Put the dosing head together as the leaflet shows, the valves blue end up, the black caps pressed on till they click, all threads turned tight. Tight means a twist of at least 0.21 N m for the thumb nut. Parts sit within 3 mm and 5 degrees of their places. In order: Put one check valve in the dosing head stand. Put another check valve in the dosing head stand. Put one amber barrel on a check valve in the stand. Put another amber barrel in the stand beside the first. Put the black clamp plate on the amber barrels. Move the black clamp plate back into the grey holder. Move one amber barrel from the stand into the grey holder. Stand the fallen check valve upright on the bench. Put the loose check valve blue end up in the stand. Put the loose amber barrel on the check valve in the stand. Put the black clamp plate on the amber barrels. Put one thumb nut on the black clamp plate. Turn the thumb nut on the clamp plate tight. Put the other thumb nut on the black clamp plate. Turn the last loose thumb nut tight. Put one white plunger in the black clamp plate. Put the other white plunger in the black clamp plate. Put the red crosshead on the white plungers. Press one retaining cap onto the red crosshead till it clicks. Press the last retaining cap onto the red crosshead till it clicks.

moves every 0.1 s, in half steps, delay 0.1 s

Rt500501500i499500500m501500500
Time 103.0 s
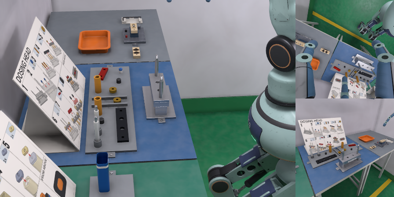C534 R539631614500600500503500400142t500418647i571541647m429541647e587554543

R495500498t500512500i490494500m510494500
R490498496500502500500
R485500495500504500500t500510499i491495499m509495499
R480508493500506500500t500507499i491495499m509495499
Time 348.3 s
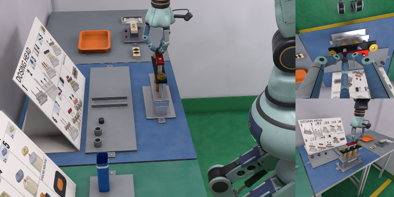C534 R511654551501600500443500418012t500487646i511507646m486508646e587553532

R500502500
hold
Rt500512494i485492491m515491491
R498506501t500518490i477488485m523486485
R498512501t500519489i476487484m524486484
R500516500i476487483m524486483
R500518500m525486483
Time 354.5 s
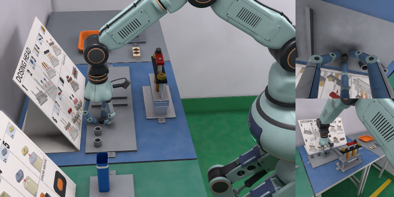C534 R463699512501600500480501402030t500477647i520511647m480512647e536591521

hold
Rt500506500i496498500m504497500
Rt500506500i496498500m505497500
Rt500505500i496498500m505497500
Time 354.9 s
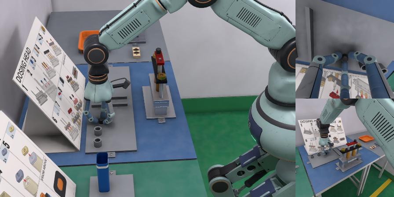C534 R463699512501600500480501402019t500483647i516509647m484509647e536591521

Rt500506500i496498500m505497500
Rt500502499i497499499m503498499
Rt500506496i492496495m508495495
Rt500510494i487492492m513492491
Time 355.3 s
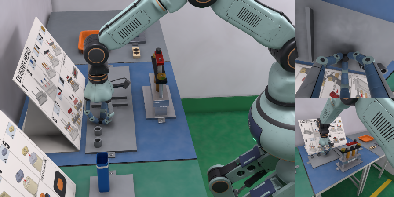C534 R463699512501600500480501402015t500486647i514508647m487508648e536590521

Rt500511494i486492492m515492491
Ri487492493
Ri487493493m514493492
hold
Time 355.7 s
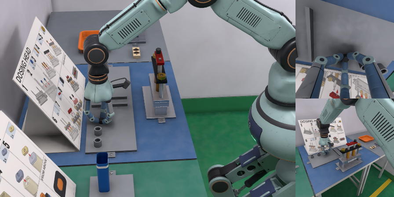C534 R463699512501600500480501402012t500487646i514507646m488507646e536591521

hold
R500480500
R505460502
R519442510500504500500
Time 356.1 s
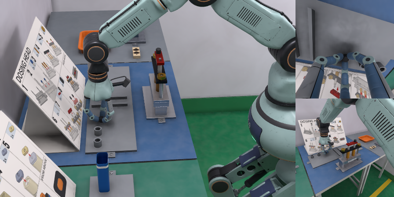C534 R463696512501600500480500402012t500487646i514507646m488507646e537590521

R536430520500508500500
R551422529500508500500
R564420535499508498500
R569424537499510498500
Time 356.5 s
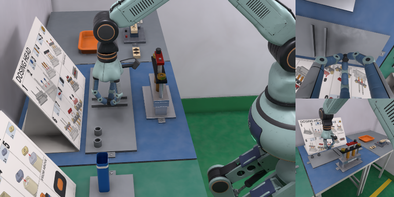C534 R472681517500600500475500403012t500487646i514507646m488507646e546578524

R571426538499510498500
R574428539501508497500
R577432540501508497500
R577436542499510498500
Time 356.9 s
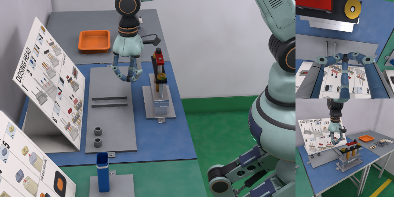C534 R488665526500600500468500405012t500487646i514507646m488507646e564564528

R578436544499510498500
R572446540502508499500
R566458534501508497500
R552474526501506497500
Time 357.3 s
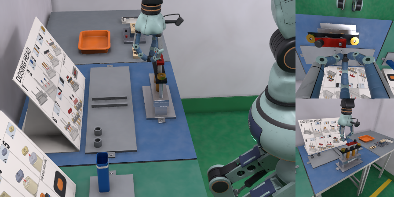C534 R505652534499600500462499408012t500487646i514507646m488507646e583555530

R534492519
R517506510501502497500
R506512504
R501510502
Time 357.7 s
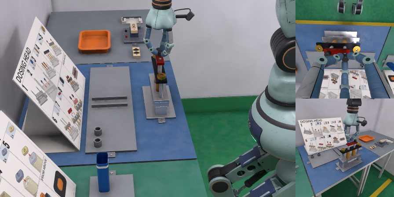C534 R511651538500600500459500409012t500487646i514507646m488507646e591552530

R500504500i486494492m513491492
hold
hold
R500502500
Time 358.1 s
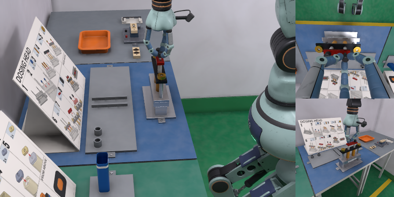C534 R511651538501600500459500409012t500487646i513508646m487507646e590552530

R500504500
R500506500i488493493m515493492
R500506500
R500506500
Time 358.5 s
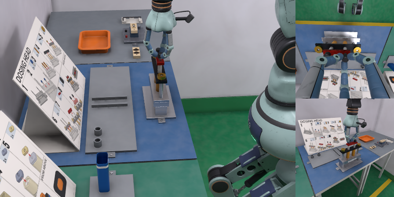C534 R511652538501600500459501409012t500487646i513508646m487506646e590553530

R500508500
R500510500
R500512500
hold
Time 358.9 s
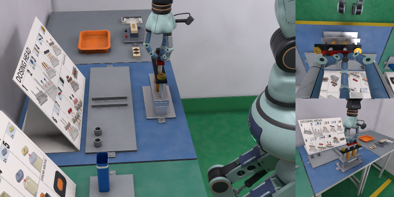C534 R511654538501600500459501409012t500487646i513508646m487507646e589553530

hold
Ri488492494m515494492
hold
R500502500t500512494i485490491m518492489
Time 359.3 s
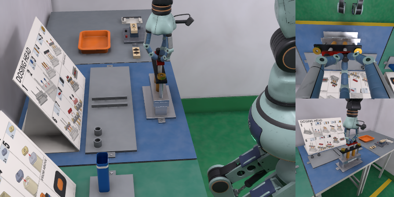C534 R511655538501600500459500409012t500487646i513508646m487507646e589553530

R500506500t500518490i477485484m525487483
R500512500t500519489i475485483m526486482
R500514500
R500518500t500519489i475486483
